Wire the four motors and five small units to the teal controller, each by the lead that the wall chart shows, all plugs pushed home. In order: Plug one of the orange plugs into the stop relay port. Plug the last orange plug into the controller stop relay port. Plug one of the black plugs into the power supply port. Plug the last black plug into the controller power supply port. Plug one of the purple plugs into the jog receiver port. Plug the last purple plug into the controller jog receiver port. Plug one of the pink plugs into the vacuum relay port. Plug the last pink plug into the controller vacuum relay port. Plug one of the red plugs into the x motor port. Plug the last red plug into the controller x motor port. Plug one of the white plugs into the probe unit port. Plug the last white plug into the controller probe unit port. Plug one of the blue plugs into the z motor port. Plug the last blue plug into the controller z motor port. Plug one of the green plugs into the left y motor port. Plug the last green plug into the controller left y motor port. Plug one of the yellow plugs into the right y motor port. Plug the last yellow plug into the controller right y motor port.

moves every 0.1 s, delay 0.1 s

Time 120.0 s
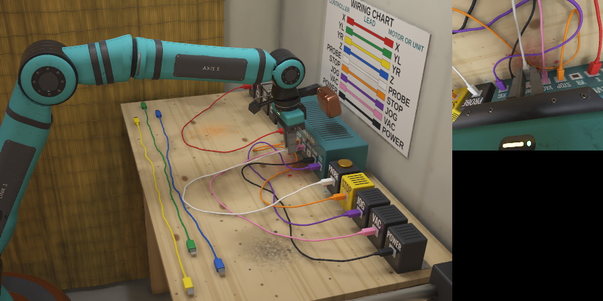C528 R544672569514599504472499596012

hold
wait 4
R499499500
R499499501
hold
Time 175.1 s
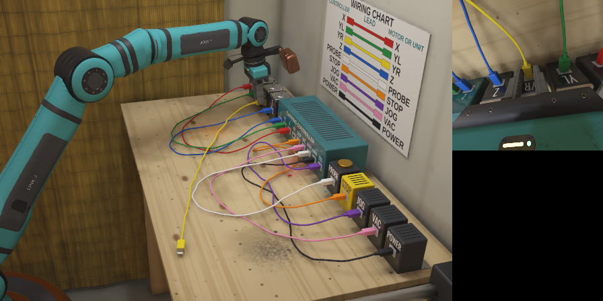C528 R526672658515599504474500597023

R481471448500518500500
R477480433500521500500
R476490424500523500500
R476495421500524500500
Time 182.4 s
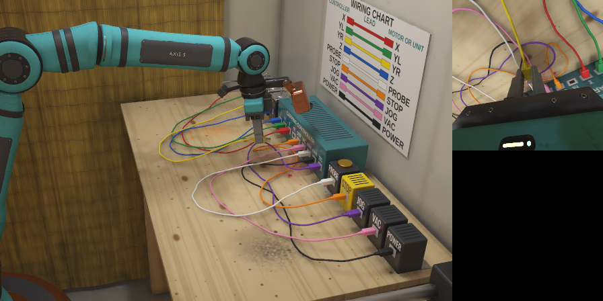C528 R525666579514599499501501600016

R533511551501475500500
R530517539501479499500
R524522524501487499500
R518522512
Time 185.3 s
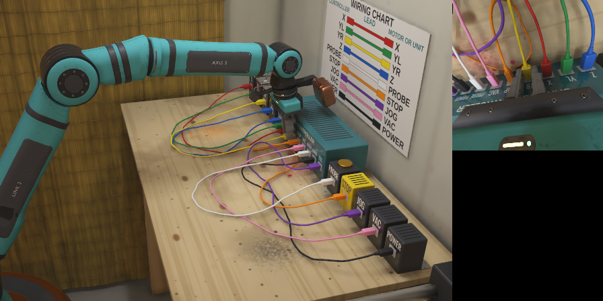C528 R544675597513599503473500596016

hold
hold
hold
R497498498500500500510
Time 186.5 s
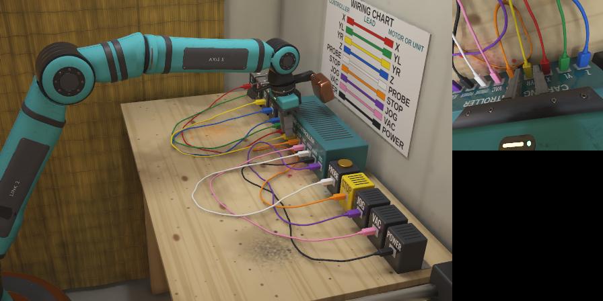C528 R543671596515599504473500596023

R462446489
R454448486
R451452486
R453459486
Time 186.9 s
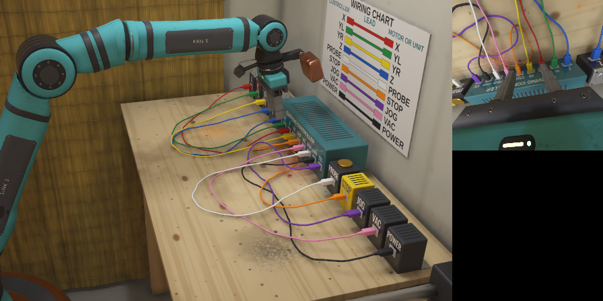C528 R532654594515599504473500596050

R458466488
R464472490
R471477492
R480484494
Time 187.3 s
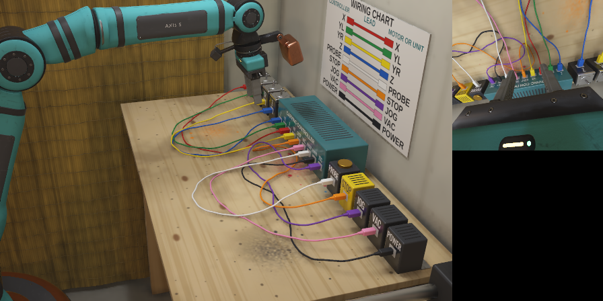C528 R517641589515599504473500596050

R489491496
hold
hold
hold
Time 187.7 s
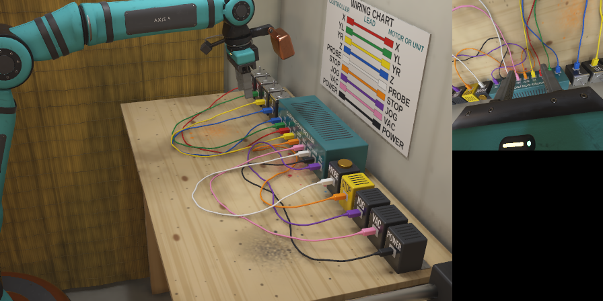C528 R512638588515599504473500596050

hold
hold
R499498499
hold
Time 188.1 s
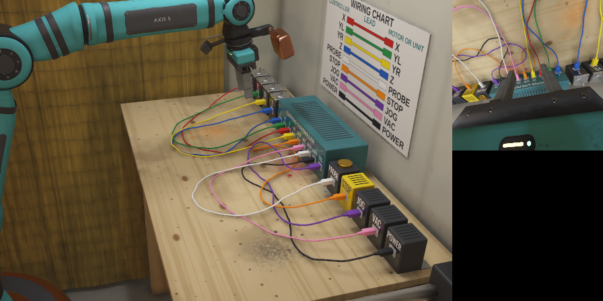C528 R512638588515599504473500596050

hold
hold
hold
hold
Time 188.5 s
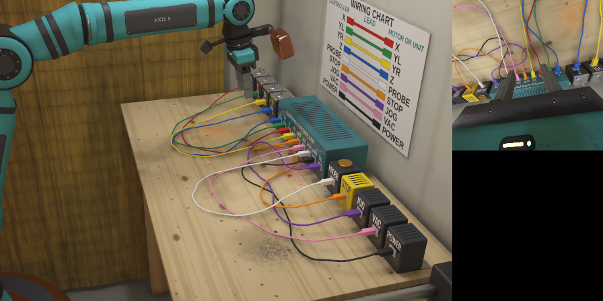C528 R512638588515599504473500596050

done
